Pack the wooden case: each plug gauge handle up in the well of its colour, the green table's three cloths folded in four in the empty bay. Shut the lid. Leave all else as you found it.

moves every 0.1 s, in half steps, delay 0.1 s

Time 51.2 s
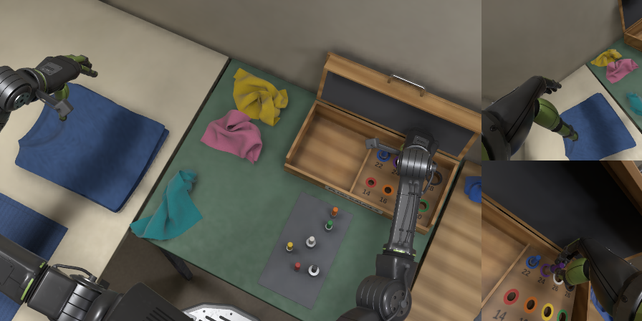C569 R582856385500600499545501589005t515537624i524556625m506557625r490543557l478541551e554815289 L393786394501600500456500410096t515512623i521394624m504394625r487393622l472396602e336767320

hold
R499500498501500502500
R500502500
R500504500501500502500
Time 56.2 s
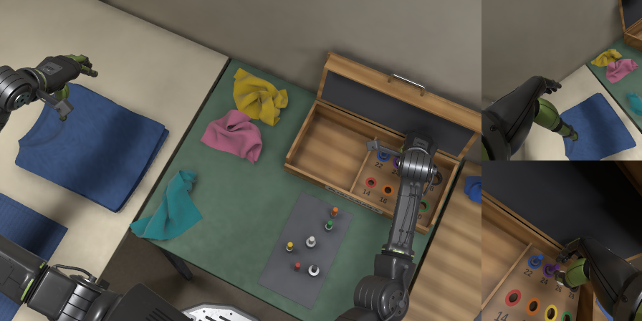C569 R582857385497600501545501590022t515530624i523562625m507572627r490540566l478539560e553816289 L393786395501600500456500410096t515512623i521394624m504394625r487393622l472396602e337767320

Rm500495499
Rm499490498
Rm499491498
Rm500494498
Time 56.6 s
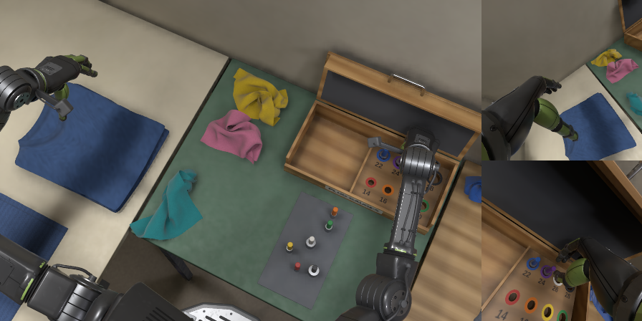C569 R581854385497600500544501590021t515530624i524562625m507569627r490540566l478539560e554814289 L393786395501600500456500410096t515512623i521394624m504394625r487393622l472396602e336767320

Rm500497499
R499498496
hold
hold
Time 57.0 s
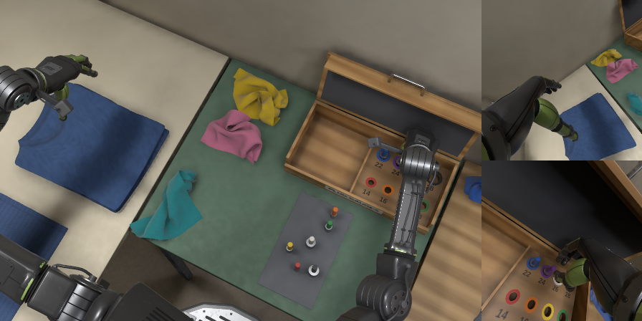C569 R581854385497600500544501590017t515530624i523562625m506563625r490540566l478539560e554814289 L393786395501600500456500410096t515512623i521394624m504394625r487393622l472396602e336767320

hold
R481482479500498500500t500493500i500507500m500507500
R457468459499496498500
R445474448499494498500
R439486443500494500500
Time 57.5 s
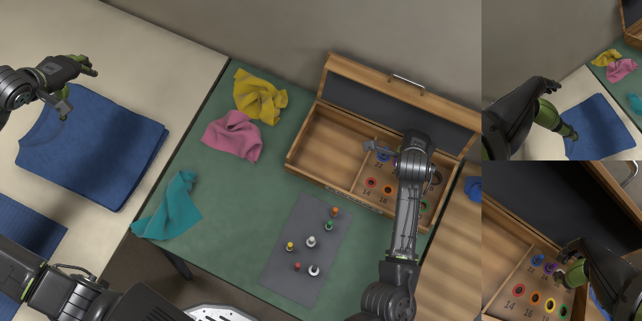C569 R577851381498600500543501590027t515526625i523567625m506568625r490540566l478539560e557817284 L393786395501600500456500410096t515512623i521394624m504394625r487393622l472396602e336767320

R438492441500494500500i500501500
R437494444500492500500e521518456
R437494444498492501500
R439494442498492501500
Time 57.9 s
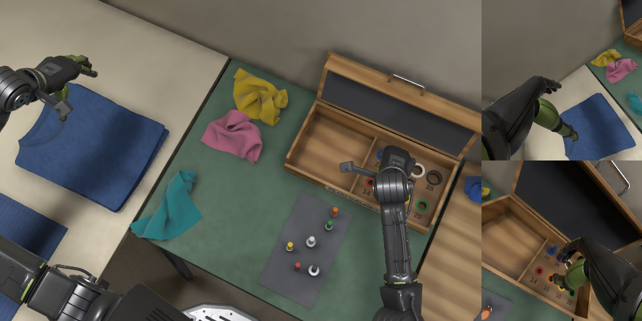C569 R564849369499600501539500592031t515523624i524570625m506570625r490540566l478539560e562823274 L393786394501600500456500410096t515512623i521394624m504394625r487393622l472396602e336767320

R438496441498492501500
R438500441498492501500
R439504442498492501500
R439508442498492501500
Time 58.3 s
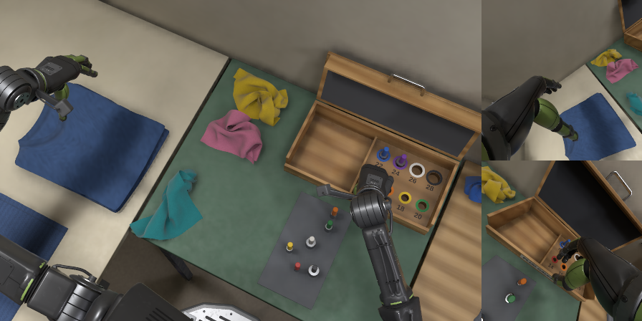C569 R550848357499600500534500594031t515523624i524570625m506570625r490540566l478539560e565827266 L393786395501600500456500410096t515512623i521394624m504394625r487393622l472396602e336767320

R439510442498490501500
R439510442498490501500
R440510441500490500500
R442510443500490500500
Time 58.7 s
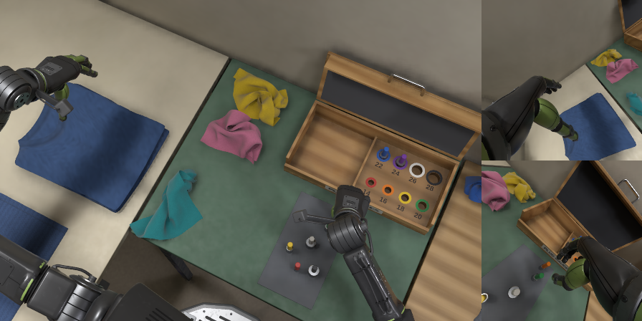C569 R536850345499600500527500596031t515523624i524570625m506570625r490540566l478539560e566831260 L393786395501600500456500410096t515512623i521394624m504394625r487393622l472396602e337767320

R448508448498492501500
R455506456498494501500
R465506466498494501500e501504494
R477504477
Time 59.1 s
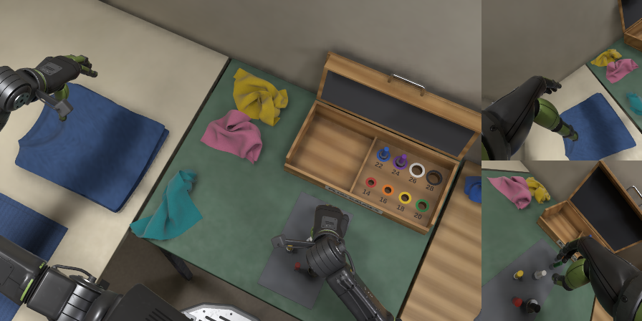C569 R525852334500600500521500598031t515523624i524570625m506570625r490540566l478539560e565834256 L393786394501600500456500410096t515512623i521394624m504394625r487393622l472396602e337767320

R488500486
hold
R501498497
hold
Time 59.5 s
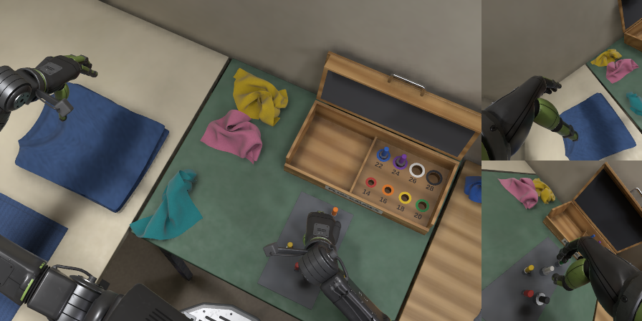C569 R521853331499600499520501598031t515523624i524570625m506570625r490540566l478539560e565834256 L393786395501600500456500410096t515512623i521394624m504394625r487393622l472396602e337767320

hold
hold
hold
R502498499
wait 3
R501500497
R501506497
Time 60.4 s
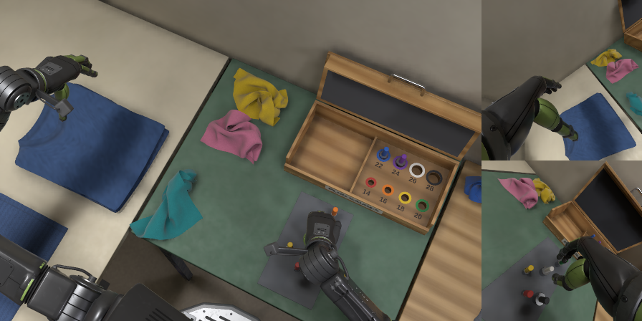C569 R521853332499600499520501598031t515523624i524570625m506570625r490540566l478539560e565834256 L393786395501600500456500410096t515512623i521394624m504394625r487393622l472396602e337767320

R501510497
R503510498502500499500
R503510498
R501510497
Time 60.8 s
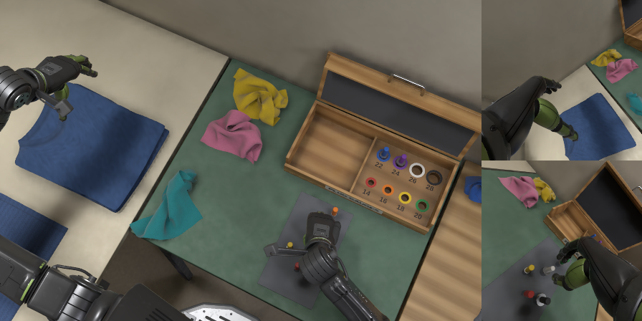C569 R522855332500600500520500598031t515523624i524570625m506570625r490540566l478539560e565835255 L393786395501600500456500410096t515512623i521394624m504394625r487393622l472396602e337767320

R501510497
R501510497
R502510496
R502510496
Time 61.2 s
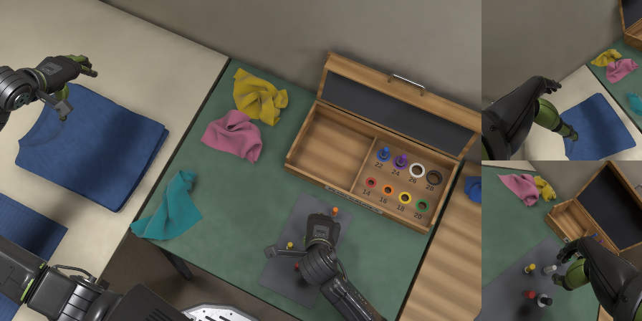C569 R522857332500600500520500598031t515523624i524570625m506570625r490540566l478539560e565836253 L393786395501600500456500410096t515512623i521394624m504394625r487393622l472396602e337767320

R502510499
R502508499
R501508497
R501510497
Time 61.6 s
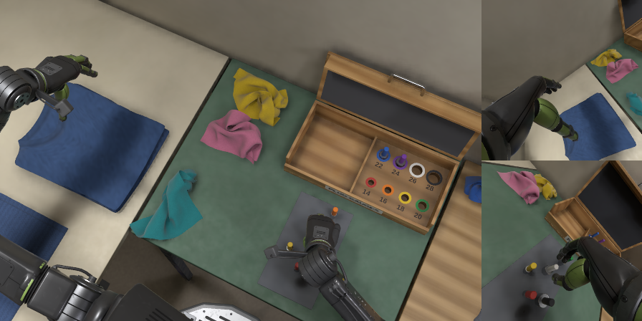C569 R522860332500600500520500598031t515523624i524570625m506570625r490540566l478539560e565837252 L393786395501600500456500410096t515512623i521394624m504394625r487393622l472396602e337767320

R501510497
R501510497
R502510496
R502510496
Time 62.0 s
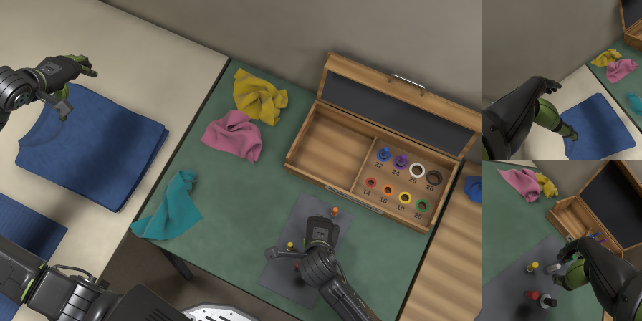C569 R522862332500600500520500598031t515523624i524570625m506570625r490540566l478539560e564838251 L393786395501600500456500410096t515512623i521394624m504394625r487393622l472396602e337767320

R502508499
hold
R501500497
hold
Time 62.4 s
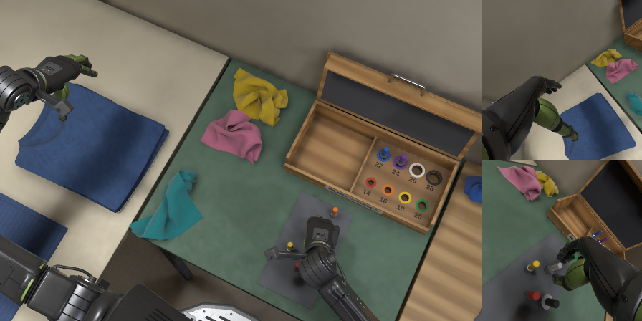C569 R522864332500600500520500598031t515523624i524570625m506570625r490540566l478539560e564838251 L393786395501600500456500410096t515512623i521394624m504394625r487393622l472396602e337767320

hold
R501498497t500505500i500495500m500495500
hold
Rt500505500i500495500m500495500
Rt500505500i500495500m500495500
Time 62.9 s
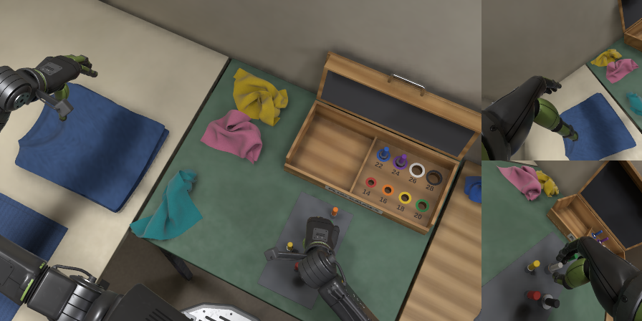C569 R522864332500600500520500598023t515527624i524566625m506565625r490540566l478539560e564838250 L393786395501600500456500410096t515512623i521394624m504394625r487393622l472396602e337767320

Rt500504500i500495500m500495500
Rt500504500i500495500m500495500
Rt499504500i500495500m500495500
Rt499505500i500495500m500496500
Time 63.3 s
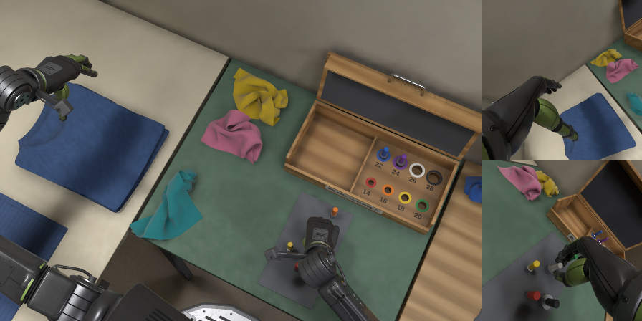C569 R522864332500600500520500598013t516532624i524560626m506560625r490540566l478539560e564838251 L393786395501600500456500410096t515512623i521394624m504394625r487393622l472396602e337767320

Rt500505500m500497500
Rt500503499i500498499m500498499
Rt501510496i499495498m500495497r500501498l501501498
Rt502514494i498493497m499493496r500500497
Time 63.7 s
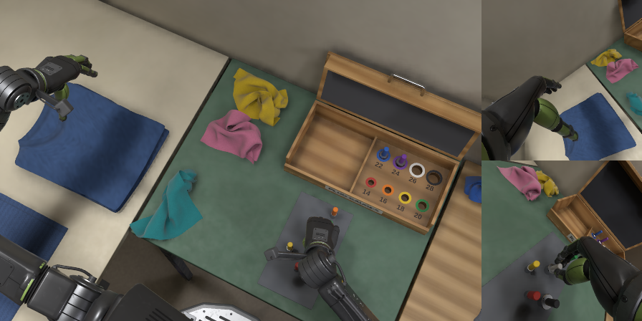C569 R522864332500600500520500598007t515535625i524557626m506557625r490540566l478539560e564838251 L393786395501600500456500410096t515512623i521394624m504394625r487393622l472396602e337767320

Rt501512495i498494497m499495497l501501497
Rt502513495i498492497m499494497r500500497l501500497
Rt502516494i498490496m500493497r500500497
Rt503520492i498488496m500491496r500500497l500500498
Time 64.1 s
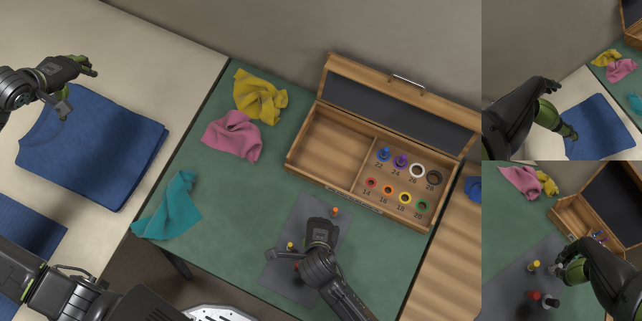C569 R522864332500600500520500598004t515537623i523557625m505556624r490540563l479540557e564838250 L393786395501600500456500410096t515512623i521394624m504394625r487393622l472396602e337767320

Rt503521491i498487495m500491495r500500497l500500498
Rt502522491m500490495l500500498
Rt502520492r500501497l500501498
Rt502519493i497489496m499491496l500501498
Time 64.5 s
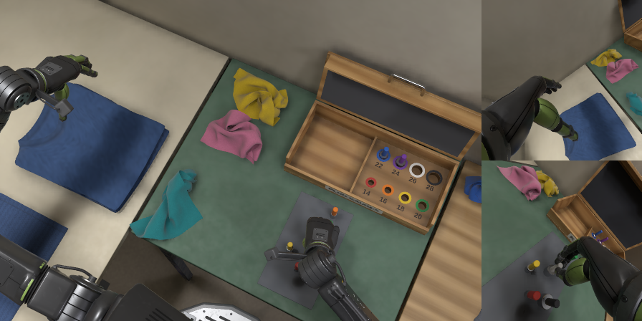C569 R522864332500600500520500598003t515538623i524556625m506555624r490540559l479540554e564838250 L393786395501600500456500410096t515512623i521394624m504394625r487393622l472396602e337767320

Rt502517494m499492496l500501498
Rt501515494i498490496r500501498
Rt501514495i498490496m500493497l500501499
Rt501512495i498491496m500494497r499501499
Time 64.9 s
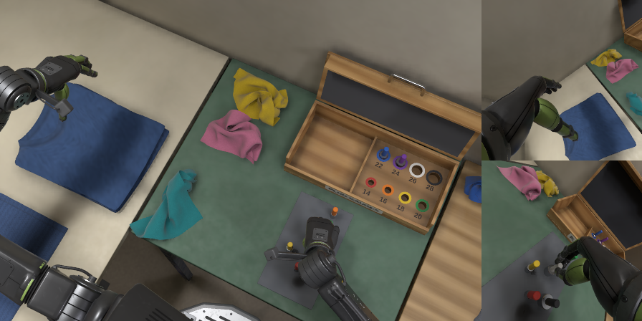C569 R522864332500600500520500598003t515538623i524557625m506555625r490541557l478541552e564838250 L393786395501600500456500410096t515512623i521394624m504394625r487393622l472396602e337767320

Rt501512496i498492497m500495498r499502499
R501496497t501511496
R501486497t501513496
R502472499t501513495m500494497
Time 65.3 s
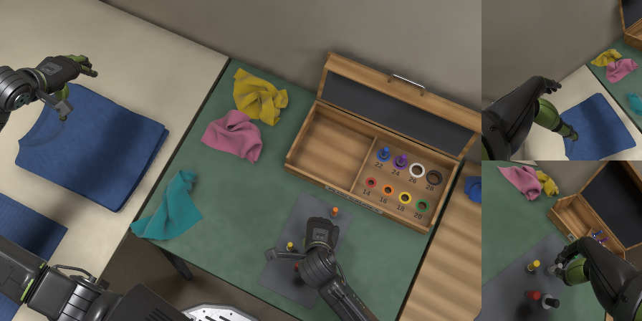C569 R522864332500600500520500598004t515537623i524557625m506555625r490543556l478542551e564838250 L393786395501600500456500410096t515512623i521394624m504394625r487393622l472396602e337767320

R502456499
R502442499
R500432500
R505428504
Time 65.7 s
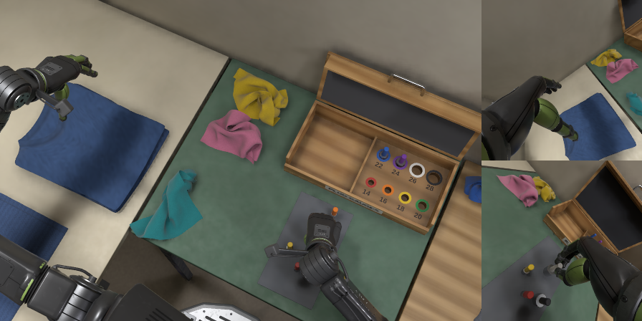C569 R522854332500600500520500598004t515537623i524557625m507555625r490543556l478542551e565835254 L393786395501600500456500410096t515512623i521394624m504394625r487393622l472396602e337767320

R520436511500504500500
R538448520500506500500
R554472529500508500500
R564490534500510500500
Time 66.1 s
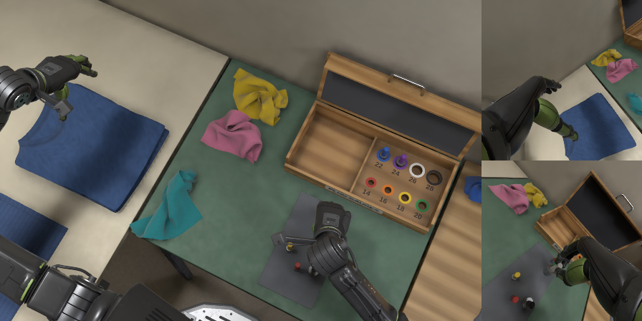C569 R527842336500600500523500597004t515537623i524557625m507555625r490543556l478542551e566830260 L393786395501600500456500410096t515512623i521394624m504394625r487393622l472396602e337767320

R565498535502510499500
R565498535502510499500
R565498535502510499500e506486501
R565496535502510499500
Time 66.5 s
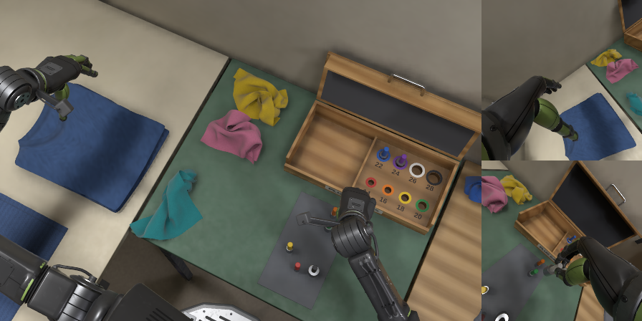C569 R540842343500600500529500596004t515537623i524557625m507555625r490543556l478542551e567827260 L393786395501600500456500410096t515512623i521394624m504394625r487393622l472396602e337767320

R565496535502512499500
R564498536501512502500
R564498536501510502500
R563498535502510499500
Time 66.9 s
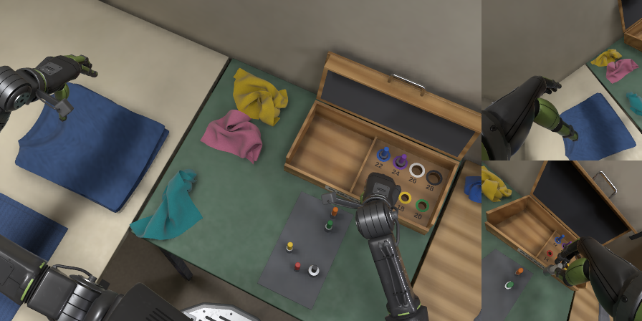C569 R556842353499600500538500593004t515537623i524557625m507555625r490543556l478542551e568824262 L393786395501600500456500410096t515512623i521394624m504394625r487393622l472396602e337767320

R564498534502510499500
R565498535502510499500t501514496i498491497
R565498535502510499500
R561500536502510499500
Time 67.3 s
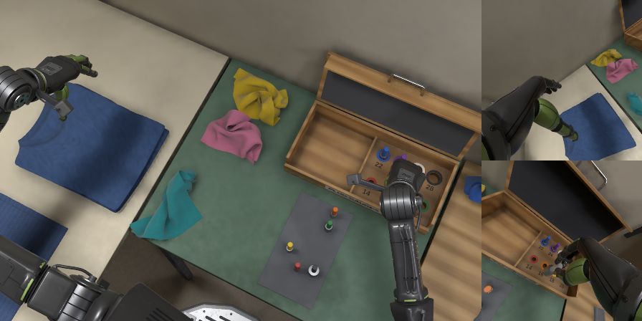C569 R570842361499600500544500590004t515537624i524556625m507555625r490543556l478542551e567822267 L393786395501600500456500410096t515512623i521394624m504394625r487393622l472396602e336767320

R558508538502508499500
R554518540502508499500t501511496i498492497m499495498
R551528543t501509497i498493497
R545532542501504497500t501508497i499494497m499496498
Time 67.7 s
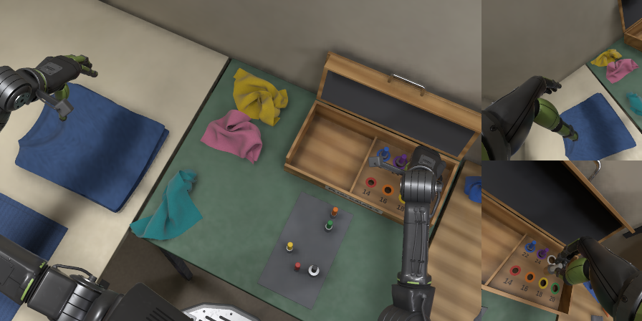C569 R583846370499600500550500587004t515537624i524556625m506556625r490543556l478542551e564819274 L393786395501600500456500410096t515512623i521394624m504394625r487393622l472396602e336767320

R540530538t501508497
R534524532502504499500i499494498m500497498
R526518524t501510497m500496498
R517510515t501513495i498492497m500495497
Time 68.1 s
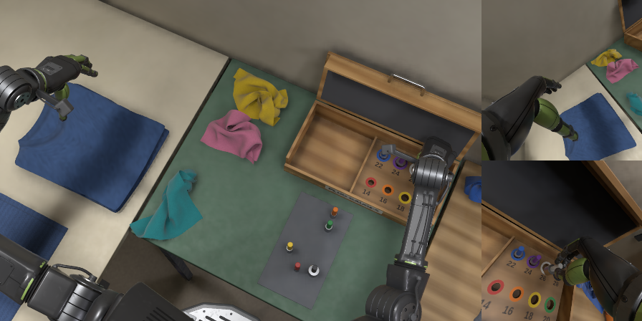C569 R591853378499600500552501585004t515537624i524556625m506555625r490543556l478542551e558816284 L393786395501600500456500410096t515512623i521394624m504394625r487393622l472396602e336767320

R508504504t501514495m500494497
Ri498491496
Rt502514495m500493497
hold
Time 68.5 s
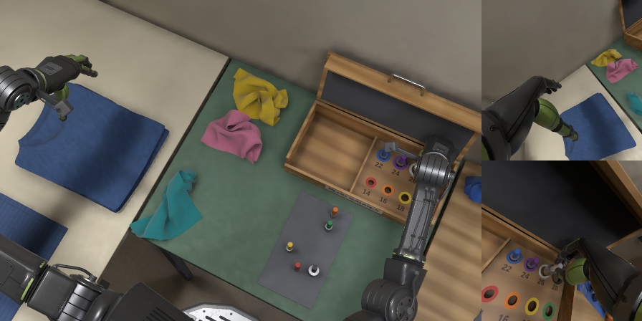C569 R593854380500600500552500585003t515537623i524556625m506555624r490543556l478542551e556814287 L393786395501600500456500410096t515512623i521394624m504394625r487393622l472396602e336767320

R501498497t502515495
hold
R501500497
R501502497501500502500t502514495
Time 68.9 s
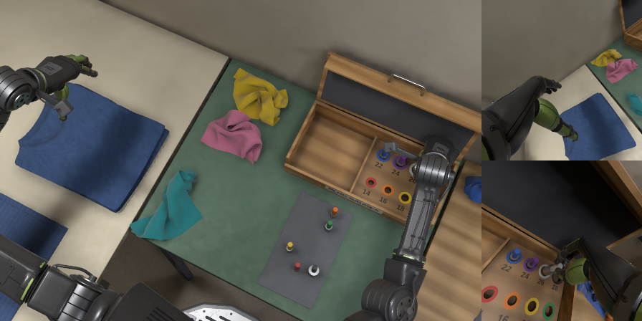C569 R593854380500600500552500585003t515537624i524556625m506555625r490543556l478542551e556814287 L393786395501600500456500410096t515512623i521394624m504394625r487393622l472396602e336767320

R499504498
R499504498501500502500
R499504498501500502500t501513495i498492497m500494497
R501504497t501513496
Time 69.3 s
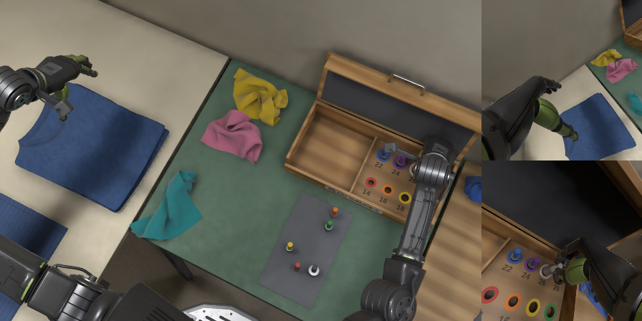C569 R592856380499600501552500585003t515537624i524556625m506555625r490543556l478542551e556815287 L393786395501600500456500410096t515512623i521394624m504394625r487393622l472396602e336767320

R501504497501500502500
R501506497m499494498
R501506497
R499506496t501511496
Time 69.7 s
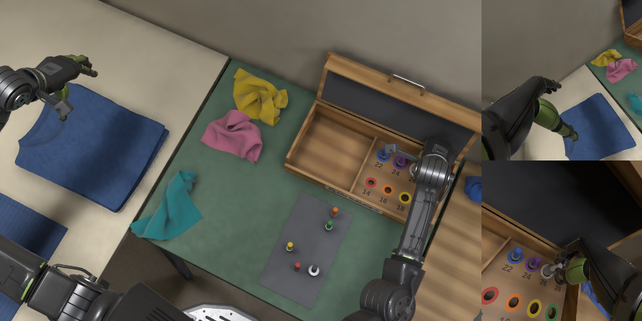C569 R593857380498600501552500585004t515537624i525556625m506555625r490543556l478542551e556815287 L393786395501600500456500410096t515512623i521394624m504394625r487393622l472396602e336767320

R499504496i498493498m500495498
R501504497t501509497
R501506497i498494498m500496498
R501506497t501508497
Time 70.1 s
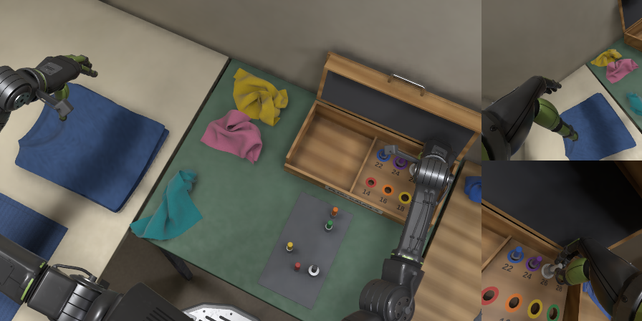C569 R593859380498600501552500585004t515537624i524556625m506555625r490543556l478542551e555816287 L393786395501600500456500410096t515512623i521394624m504394625r487393622l472396602e336767320

R501506497t501508498m500497498
R499506496t501507498i498495498
R499506496t501508498
R501502497
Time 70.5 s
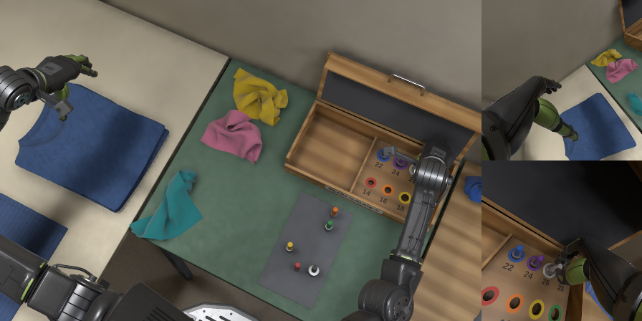C569 R592861380498600501552500585004t515536624i524555625m506555625r490543556l478542551e555817287 L393786395501600500456500410096t515512623i521394624m504394625r487393622l472396602e336767320

R501502497
hold
R501500497
hold
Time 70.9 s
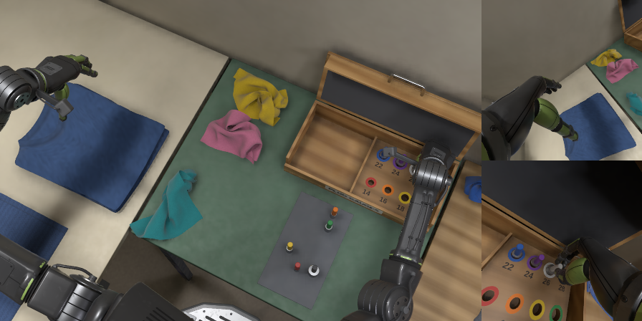C569 R593862380498600501552500585005t515536624i523556625m506555625r490543556l478542551e555817287 L393786395501600500456500410096t515512623i521394624m504394625r487393622l472396602e336767320

hold
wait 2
R499498496t501506498i499496498m500498499
Rt500502500i500499500m500499500
Rt500499500i500501500m500501500
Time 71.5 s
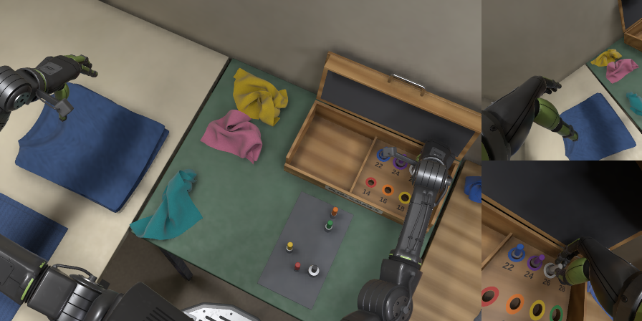C569 R592862380498600501552500585005t515536624i523556625m506556625r490543556l478542551e555817287 L393786395501600500456500410096t515512623i521394624m504394625r487393622l472396602e336767320

Rt500496500i500503500m500504500
Rt500495500i500504500m500505500
Rm500504500
R499498496t500498500i500503500m500503500r500499502l500499501
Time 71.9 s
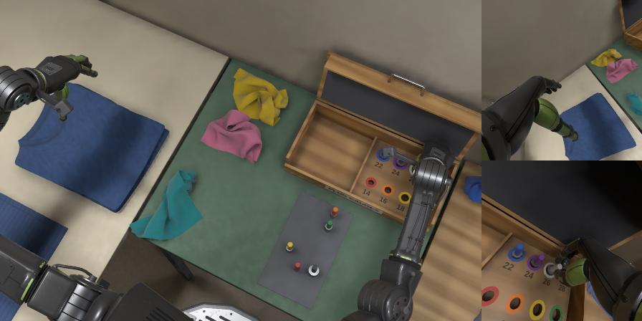C569 R592862380498600501552500585013t514532624i524560625m506560625r490543556l478542551e555817287 L393786395501600500456500410096t515512623i521394624m504394625r487393622l472396602e336767320

Rm500502500r500498504l501498503
Rr501497505l501498505
Ri500501500r500499506l500500504
R499498496l500499503
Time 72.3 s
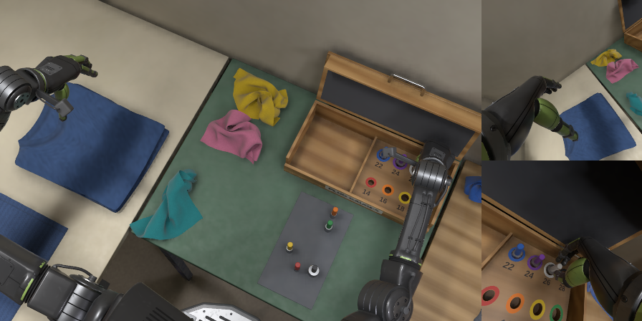C569 R592862380498600501552500585016t515531624i524562625m506562625r490541559l479540554e555817287 L393786395501600500456500410096t515512623i521394624m504394625r487393622l472396602e336767320

Rr500500504l500500502
R501498494r500500502
Rr500500502l501500502
R499498496
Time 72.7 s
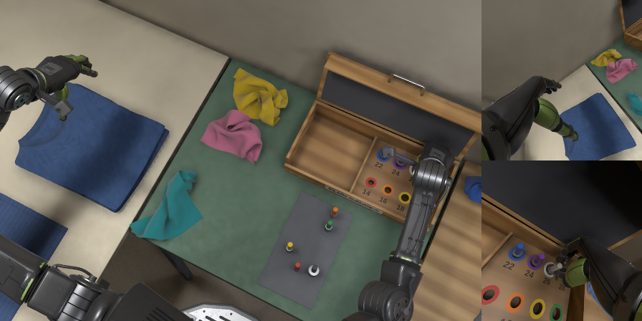C569 R592862380498600501552500585017t515531624i524563625m506562625r490540564l478540557e555818286 L393786395501600500456500410096t515512623i521394624m504394625r487393622l472396602e336767320

Rr500500501
Rl500500501
R501496497
R501484497
R499468496
R500450493
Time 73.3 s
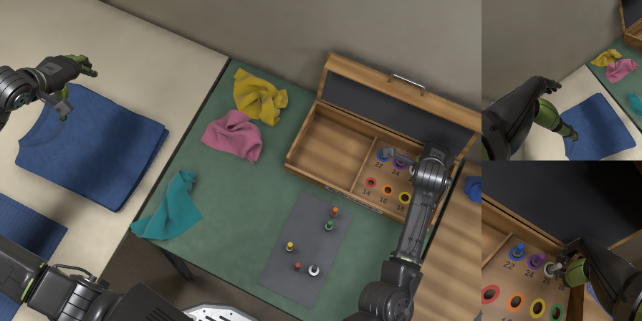C569 R592861380498600501552500585017t515531624i524563625m506562625r490541566l479539559e555817286 L393786395501600500456500410096t515512623i521394624m504394625r487393622l472396602e336767320

R500444493501498502500
R498464494
R498488497500498500500
hold
